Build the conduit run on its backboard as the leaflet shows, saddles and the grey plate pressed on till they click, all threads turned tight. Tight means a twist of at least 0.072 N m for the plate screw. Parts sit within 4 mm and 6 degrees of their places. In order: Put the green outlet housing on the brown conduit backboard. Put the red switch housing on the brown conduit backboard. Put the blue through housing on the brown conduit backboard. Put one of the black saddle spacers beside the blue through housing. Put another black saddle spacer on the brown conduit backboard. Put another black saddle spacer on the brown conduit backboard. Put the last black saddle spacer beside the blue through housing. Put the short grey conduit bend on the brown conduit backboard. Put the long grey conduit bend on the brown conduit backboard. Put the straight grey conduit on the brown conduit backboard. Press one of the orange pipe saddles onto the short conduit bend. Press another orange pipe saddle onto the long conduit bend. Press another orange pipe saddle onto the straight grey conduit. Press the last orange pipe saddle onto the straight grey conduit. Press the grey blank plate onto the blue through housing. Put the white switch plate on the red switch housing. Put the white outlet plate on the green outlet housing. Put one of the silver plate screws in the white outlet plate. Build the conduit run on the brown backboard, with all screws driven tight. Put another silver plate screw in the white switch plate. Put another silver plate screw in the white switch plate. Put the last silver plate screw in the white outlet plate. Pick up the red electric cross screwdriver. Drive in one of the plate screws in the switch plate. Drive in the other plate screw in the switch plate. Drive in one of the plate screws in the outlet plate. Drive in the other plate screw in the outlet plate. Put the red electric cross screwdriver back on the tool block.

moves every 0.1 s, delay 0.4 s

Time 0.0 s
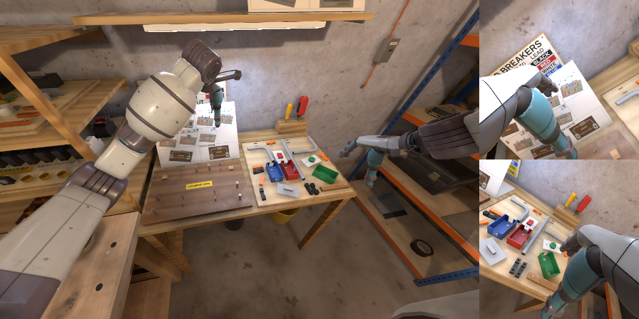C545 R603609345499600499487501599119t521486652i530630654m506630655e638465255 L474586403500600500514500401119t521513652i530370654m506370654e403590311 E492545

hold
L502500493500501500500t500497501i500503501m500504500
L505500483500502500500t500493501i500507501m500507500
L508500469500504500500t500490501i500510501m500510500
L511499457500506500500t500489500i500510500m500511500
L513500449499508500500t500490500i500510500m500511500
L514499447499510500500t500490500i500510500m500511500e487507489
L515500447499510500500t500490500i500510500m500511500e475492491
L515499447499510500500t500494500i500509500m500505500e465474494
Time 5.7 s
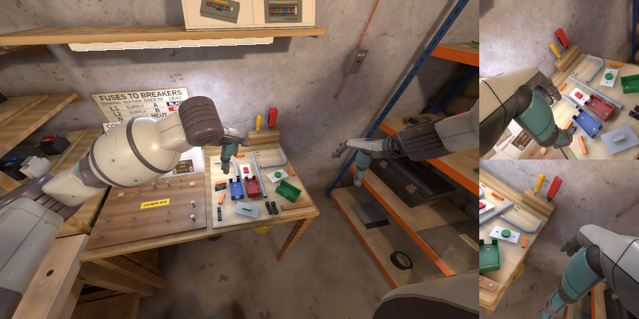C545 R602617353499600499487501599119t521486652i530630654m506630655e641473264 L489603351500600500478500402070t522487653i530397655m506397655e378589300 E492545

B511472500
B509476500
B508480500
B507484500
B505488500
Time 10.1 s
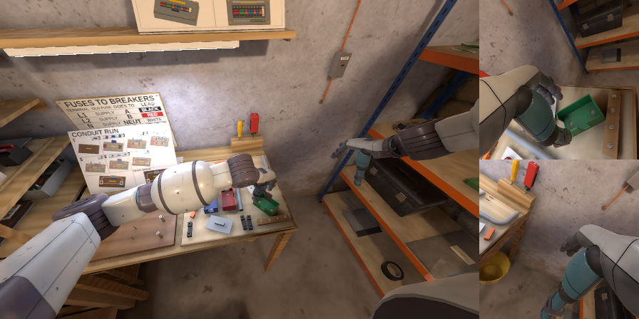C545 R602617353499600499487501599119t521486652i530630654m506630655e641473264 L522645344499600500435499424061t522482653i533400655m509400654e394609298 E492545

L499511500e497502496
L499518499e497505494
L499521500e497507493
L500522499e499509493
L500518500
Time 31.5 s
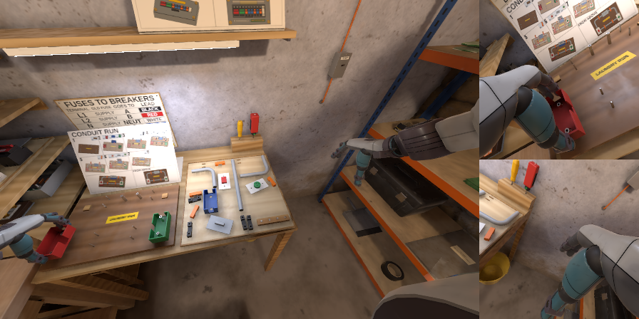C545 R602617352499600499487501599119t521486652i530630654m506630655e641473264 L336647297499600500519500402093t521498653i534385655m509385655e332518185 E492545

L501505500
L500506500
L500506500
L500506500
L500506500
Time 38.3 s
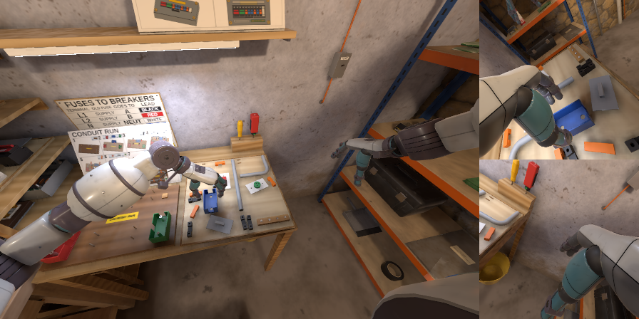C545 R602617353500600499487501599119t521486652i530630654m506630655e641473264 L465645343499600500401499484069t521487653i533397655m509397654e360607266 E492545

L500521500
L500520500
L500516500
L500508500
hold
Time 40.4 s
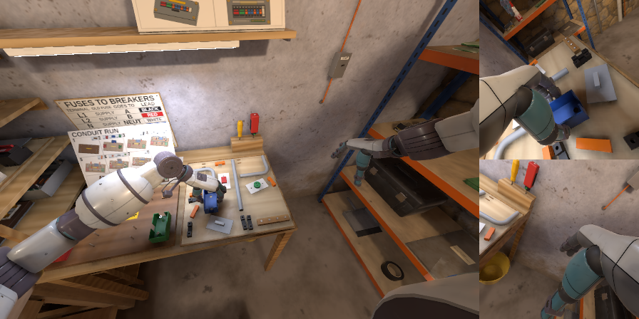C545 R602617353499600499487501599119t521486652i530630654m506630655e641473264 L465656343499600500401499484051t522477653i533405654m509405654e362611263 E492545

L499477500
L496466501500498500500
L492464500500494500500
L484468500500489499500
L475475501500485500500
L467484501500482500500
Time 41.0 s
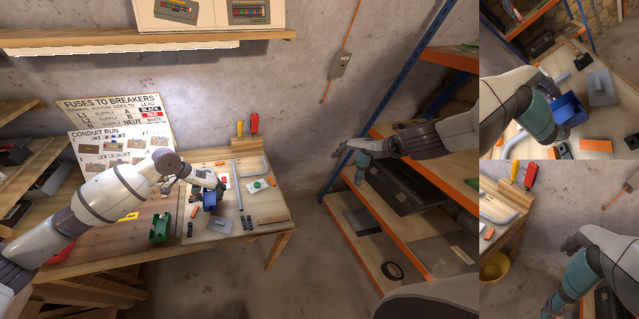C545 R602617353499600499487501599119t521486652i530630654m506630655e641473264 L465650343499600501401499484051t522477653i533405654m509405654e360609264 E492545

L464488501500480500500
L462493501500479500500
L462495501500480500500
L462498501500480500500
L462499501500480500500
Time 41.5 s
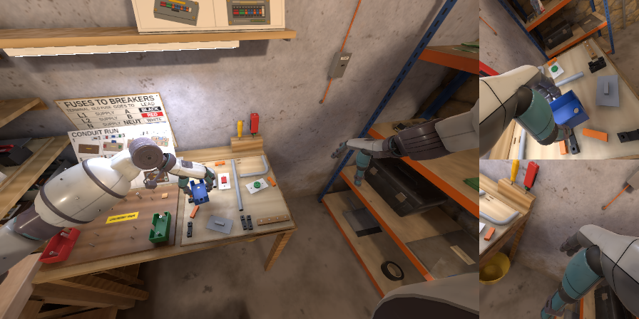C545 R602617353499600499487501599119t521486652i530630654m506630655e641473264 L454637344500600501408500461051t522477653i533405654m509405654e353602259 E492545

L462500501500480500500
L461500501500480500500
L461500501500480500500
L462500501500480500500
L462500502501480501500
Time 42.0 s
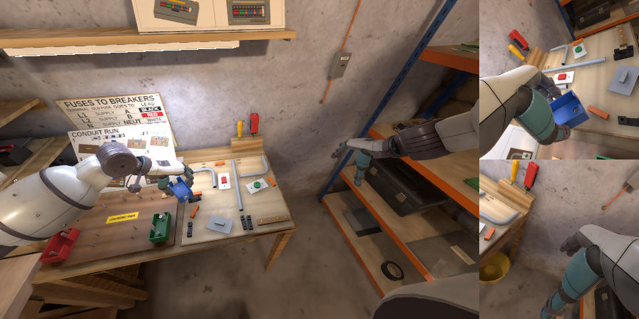C545 R602617353499600499487501599119t521486652i530630654m506630655e641473264 L435635344500600500427500431051t522477653i533405654m509405654e343594243 E492545

L462501501500480501500
L461500501500480501500
L462500501500480500500
L462500502501480501500
L462501501500480501500e493483486
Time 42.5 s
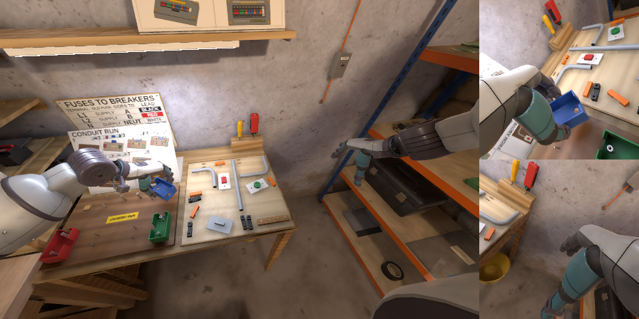C545 R602617353499600499487501599119t521486652i530630654m506630655e641473264 L415636345500600500456500410051t522477653i533405654m509405654e336586231 E492545

L462502501500480501500
L461502501500480501500t502459487
L461506501500481500500
L461508501500483501500
L470512501500488501500
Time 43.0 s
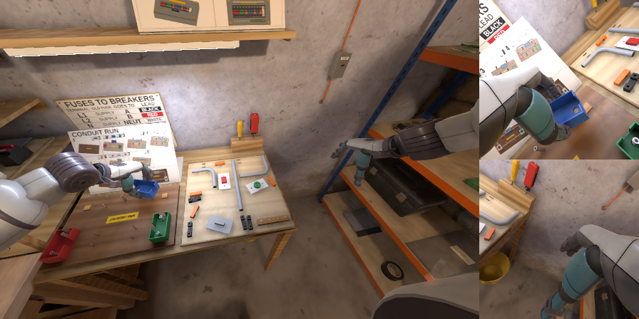C545 R602617353499600499487501599119t521486652i530630654m506630655e641473264 L396636346500600500489500401051t522477653i533405654m509405654e332579222 E492545

L480513500500493501500
L490510500
hold
hold
hold
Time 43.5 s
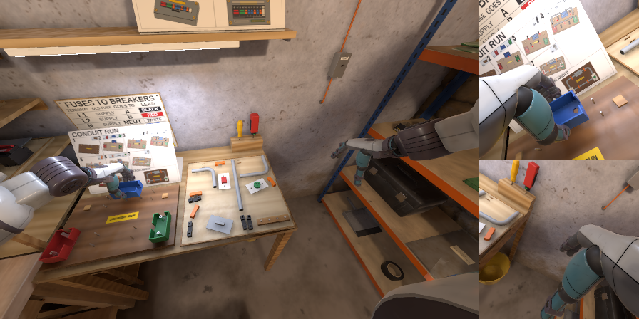C545 R602617353499600499487501599119t521486652i530630654m506630655e641473264 L378640347500600500517500401051t521477653i533406654m509405654e331574218 E492545

L500501500
L501503501500499500500
L501505501
L501506500
L500506499
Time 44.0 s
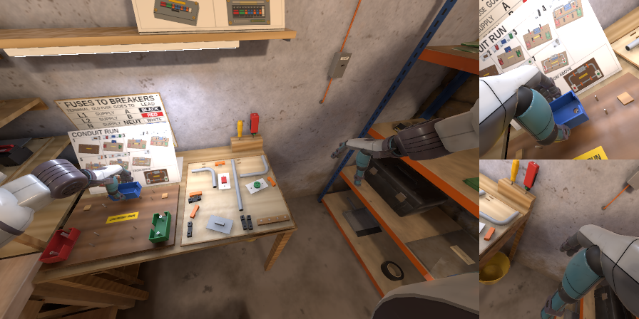C545 R602617353499600499487501599119t521486652i530630654m506630655e641473264 L376641346500600500518500402051t521477653i533406654m509405654e331574217 E492545

L500506499
L500506500
L500506500
L500506500
L501506500
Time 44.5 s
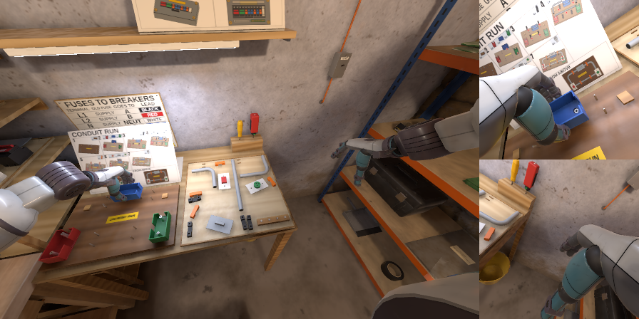C545 R602617353499600499487501599119t521486652i530630654m506630655e641473264 L377644346500600500519500402051t520477653i533406654m509405654e331576217 E492545

L501506500
L500506500t504459488
L500505500
L500506500
L500506500
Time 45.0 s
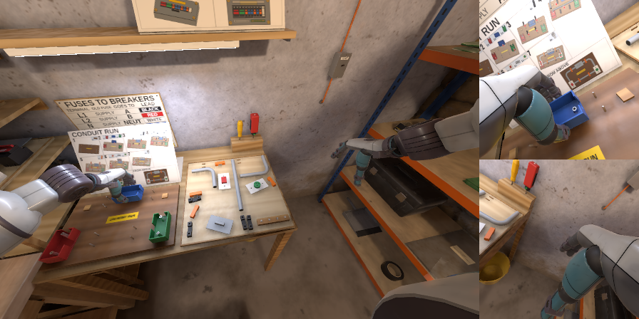C545 R602617353499600499487501599119t521486652i530630654m506630655e641473264 L377647347500600500519500402051t520477653i533406654m509405654e332577217 E492545

L500506500
L500505500
L500506500
L500506500
L500506500
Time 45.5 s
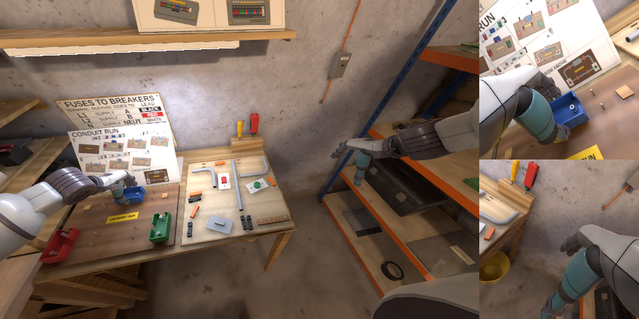C545 R602617353499600499487501599119t521486652i530630654m506630655e641473264 L377650347500600500519500402051t521477653i533406655m509405654e332579217 E492545

L500504500
L500502500
hold
hold
Lt502476495i499513498m500512497
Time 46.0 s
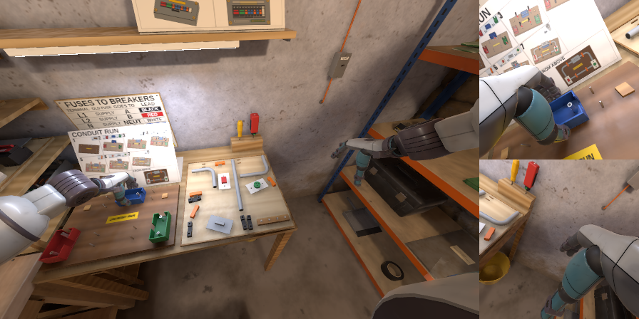C545 R602617353499600499487501599119t521486652i530630654m506630655e641473264 L377653347500600500519500402051t521477653i533406654m509405654e333580217 E492545

Lt500498500i500501500m500501500
Lt500501500i500499500m500499500
hold
Lt500500499i500499500m500499500
Li500499500
Lt500503500i500496500m500496500
Lt501509500i500492500m500491500
Lt501507500i500494500m500493500
Lt501503500i500498500m500497500
L500495500i500501500m500502500
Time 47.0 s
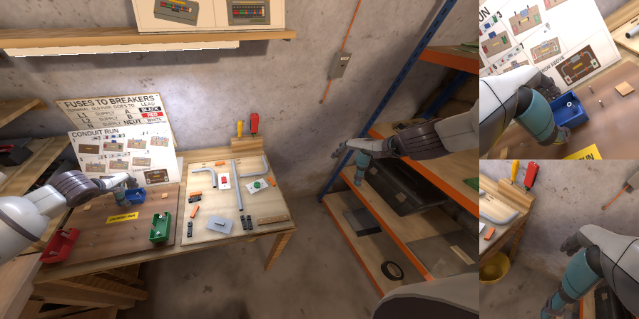C545 R602617353499600499487501599119t521486652i530630654m506630655e641473264 L377653347500600500519500402056t520480653i533403655m509403654e333581217 E492545

L500485500i500502500m500503500
L500477500t500499500
L500475500
L500481500
hold
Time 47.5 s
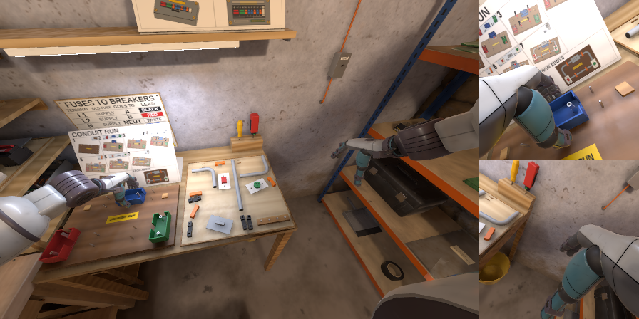C545 R602617353499600499487501599119t521486652i530630654m506630655e641473264 L377653347500600500519500402069t521487653i533397655m509396654e333580217 E492545

hold
L499500500
hold
hold
hold
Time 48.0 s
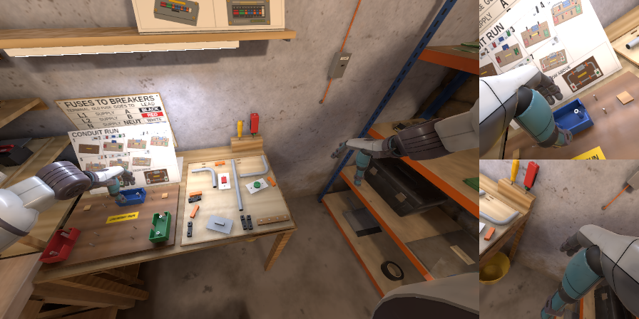C545 R602617353499600499487501599119t521486652i530630654m506630655e641473265 L377643347500600500519500402067t521486653i533398655m509398654e331576217 E492545

Li500499500m500501500
Lt500505501i498493501m499513495
Lt500515501i494483501m498532480
Lt500522500i492481500m499540457
Lt500522498i492483498m501530451
Li493488497m501515466
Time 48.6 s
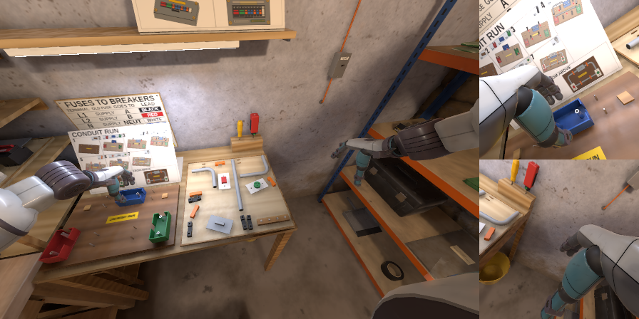C545 R602617353499600499487501599119t521486652i530630654m506630655e641473264 L377643347500600500519500402067t521486653i533398655m509399654e331576217 E492545

Li496494498m501505486
Lm500502492
hold
Lm500500496
hold
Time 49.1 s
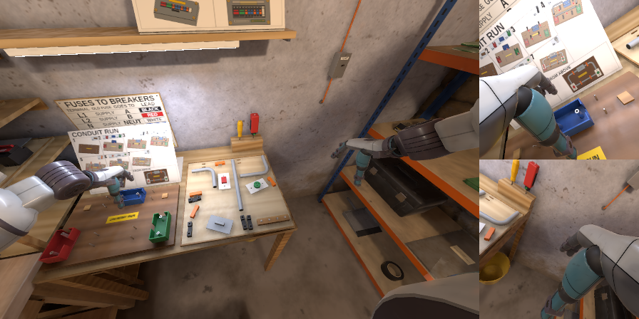C545 R602617353499600499487501599119t521486652i530630654m506630655e641473264 L377643347500600500519500402083t521512652i523373654m508444601e331576217 E492545

L502500500t500494502i500501501
L510500500501503500500t500490502i500505502
L519500500501507500500t500488501i500507501
L526500500500512500500t500488500i500509501
L529500501500516500500t500491499i500510500
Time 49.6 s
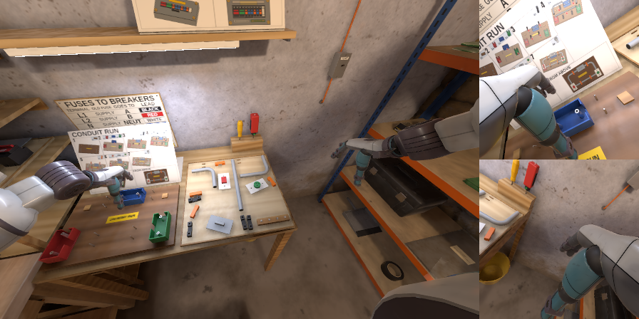C545 R602617353499600499487501599119t521486652i530630654m506630655e641473264 L377643347500600500519500402085t521514652i521371653m508446593e331576217 E492545

L530500500500519500500t500491500i500510500
L530500500500519500500t500490500i500510500
L530499500500519499500t500493500i500510500
L530500500500520499500i500506500
L529500500500520500500t500497500i500506500
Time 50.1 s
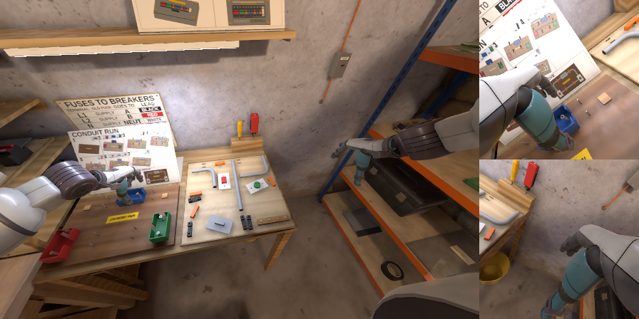C545 R602617353500600499487501599119t521486652i530630654m506630655e641473264 L387644347499600501501501400060t521496653i522384654m508446593e332579219 E492545

L530500501500519500500t500499500i500503500
L530500501499519499500t501486499i501515499m500500497
L530500500499520499500t500498500i500501500m501500500e505508517
L530500500500520499500e506508518
L530500500500519499500m500500501e507510519
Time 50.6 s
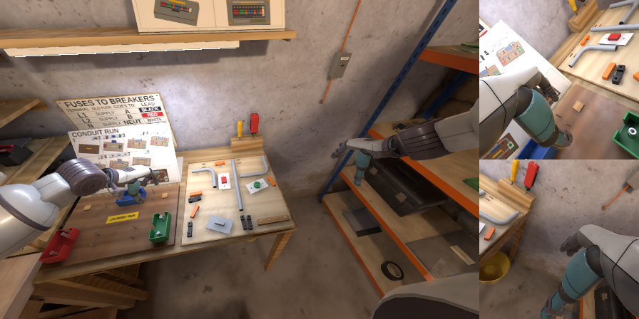C545 R602617353500600499487501599119t521486652i530630654m506630655e641473265 L403643347499600501467501406045t521488653i522397654m508446593e334582224 E492545

L530500500500519499500
L530500500500519500500
L530501500499520500500
L530501501499520500500
L530501501499519500500
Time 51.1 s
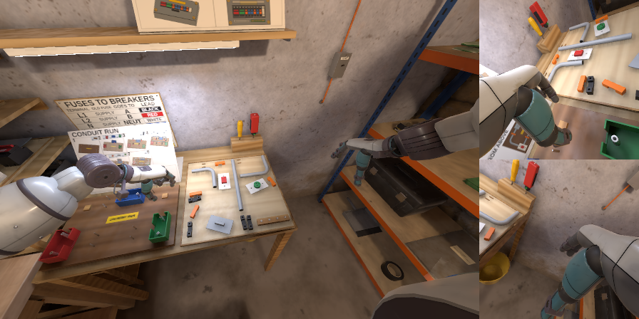C545 R602617353500600499487501599119t521486652i530630654m506630655e641473264 L418643346500600501438501422042t521485653i522399654m509446593e337587232 E492545

L530502500500519500500
L530503500500519499500
L530505500499518499500
L526508500499513500500
L520510501500508500500
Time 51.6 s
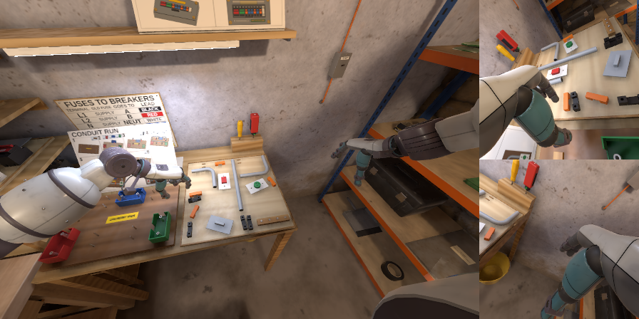C545 R602617352500600499487501599119t521486652i530630654m506630655e641473264 L433644346499600501415500447042t521485653i522399654m508446593e342594243 E492545

L512508500500504500500
hold
hold
hold
hold
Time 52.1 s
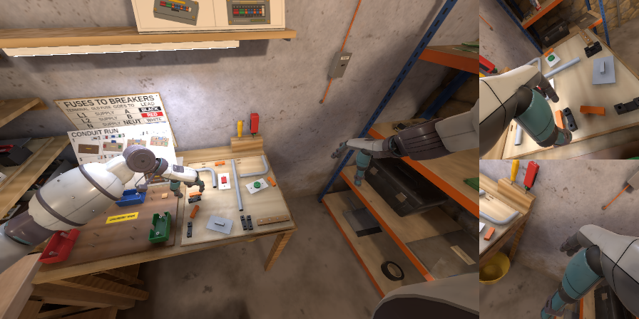C545 R602617352500600499487501599119t521486652i530630654m506630655e641473264 L446647346500600501405500469042t521485653i522399654m508446593e350601254 E492545

L500507500
L500515501
L500521500
L500521500
L500519500
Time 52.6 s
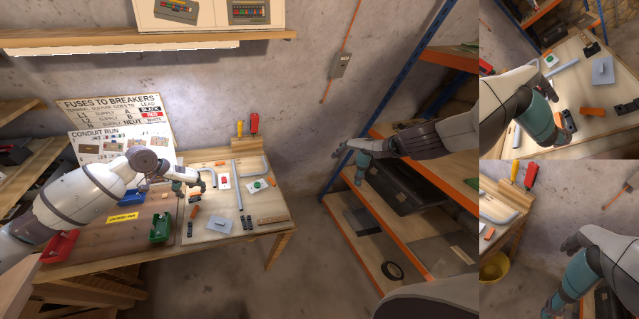C545 R602617352499600499487501599119t521486652i530630654m506630655e641473264 L446648346500600500405500470042t521485653i522399654m508446593e351602255 E492545

L500516500
L500509500
hold
hold
hold
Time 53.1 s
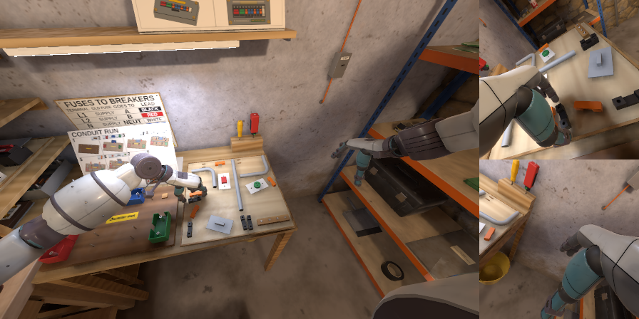C545 R602617352499600499487501599119t521486652i530630654m506630655e641473264 L446658347500600500405500470042t521485653i522399654m508446593e352605253 E492545

Lt500495500i500504500
Lt500491500i500507500
Lt500488500i500510500
Lt500488500i501510500
Lt500499500i500502500
Lt501494499i501508499m500500498
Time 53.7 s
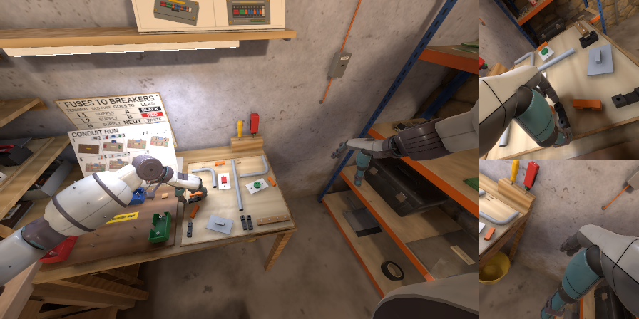C545 R602617352499600499487501599119t521486652i530630654m506630655e641473264 L446659347499600500405499469041t521485653i522401654m508446593e352606253 E492545

Lt501486498i501515498m500501496
Lt501482497i502517497
Lm500500496
Lt502480496i503519496m500500496
Lm500500496
Lm500500496
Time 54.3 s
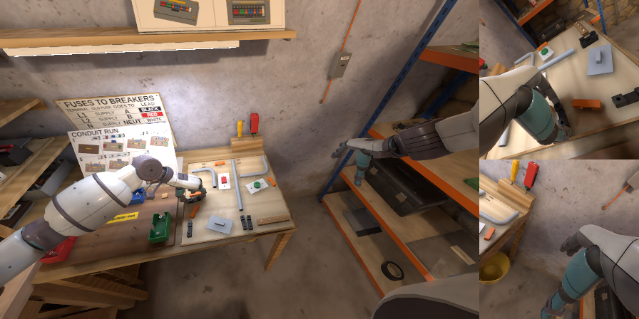C545 R602617352499600499487501599119t521486652i530630654m506630655e641473264 L446659347500600500405500469031t521479653i522407655m509446591e352606253 E492545

hold
L500499500500499500500m500500496
L498491500500498500500
L496482500500496500500t501480497m500499497
L491480501500492500500
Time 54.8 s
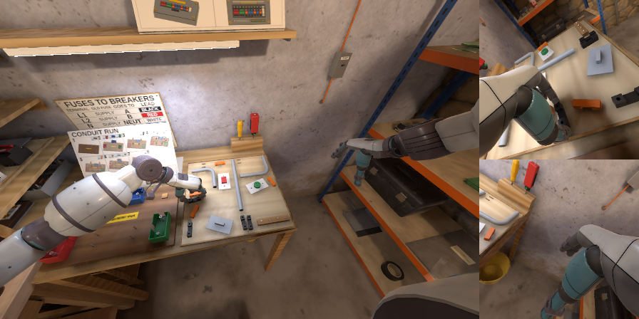C545 R602617352499600499487501599119t521486652i530630654m506630655e641473264 L446659347500600500405500469030t521478653i522408654m509446584e352606253 E492545

L486485501500487500500
L481490501500483500500m500499499e486487484
L479492501500481500500
L478493502500480500500
L478495502500480500500
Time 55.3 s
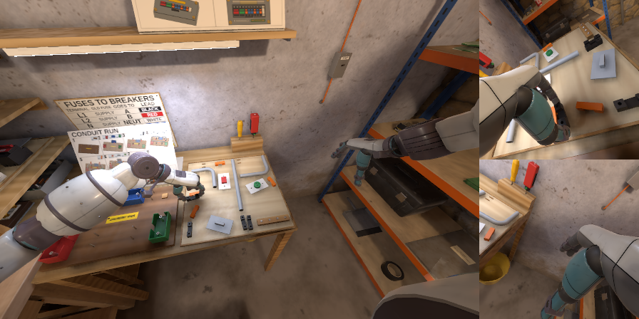C545 R602617352499600499487501599119t521486652i530630654m506630655e641473264 L445654347500600501407500464031t521478653i522408654m509445580e350603252 E492545

L478496501501480500500
L478497501501480500500
L478497502500480500500
L478497502500480500500
L478498502500480500500
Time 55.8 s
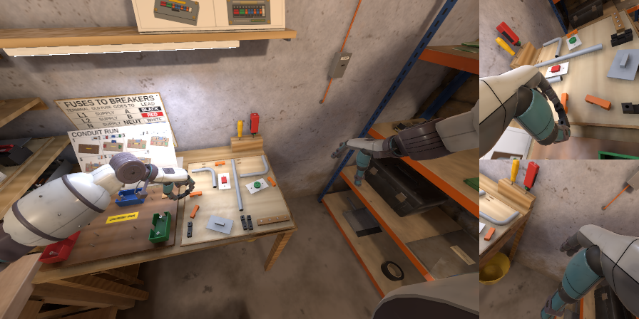C545 R602617352499600499487501599119t521486652i530630654m506630655e641473264 L435649348500600500423500436031t521478653i522408654m509444579e344598243 E492545

L478498501500481501500
L478498502500481501500
L477498502501480501500
L478499501501480500500
L478499501500480501500
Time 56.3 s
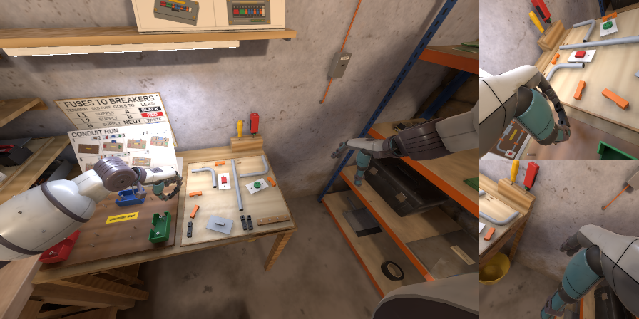C545 R602617352499600499487501599119t521486652i530630654m506630655e641473264 L423648348501600500450500413031t521478653i522408654m509444579e341595235 E492545

L478499502500480501500
L478498502500480501500
L478499502500481501500
L478499502500482501500
L479501501500486500500
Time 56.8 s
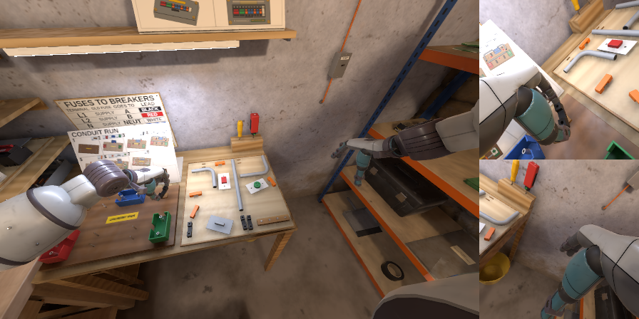C545 R602617352499600499487501599119t521486652i530630654m506630655e641473264 L412647349500600500483501402031t521478653i522408654m509444579e339594230 E492545

L481501501500490500500
L488501501
L495501501
L499500500500500501500
Lt503480497
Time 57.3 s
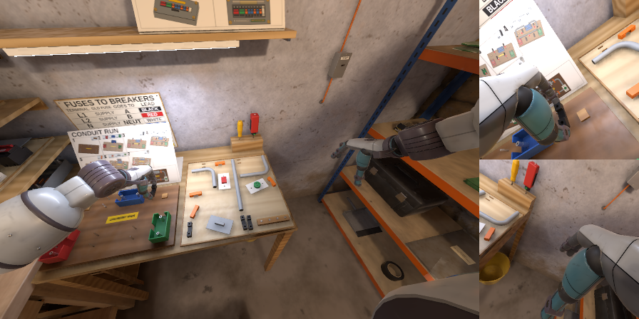C545 R602617352499600499487501599119t521486652i530630654m506630655e641473264 L401646350501600501514501401031t521478653i522408654m509444579e339595227 E492545

L501500500
L500501500
L500504501499499500500
L500506501
L500506501
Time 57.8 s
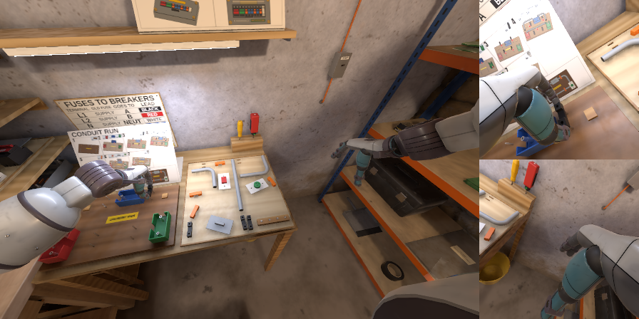C545 R602617352499600499487501599119t521486652i530630654m506630655e641473264 L397647350500600501519501402031t521478653i522408654m509444579e339595227 E492545

L500506500
L500506500e499498499
L500506499
L499505500
L500507500
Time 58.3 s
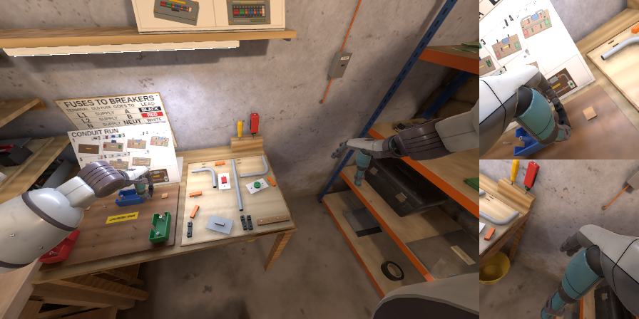C545 R602617352499600499487501599119t521486652i530630654m506630655e641473264 L398648351500600500520500402031t522478653i522408654m509444579e340596227 E492545

L500506500
L500505500
L500506500
L500506500t500480497
L500506500
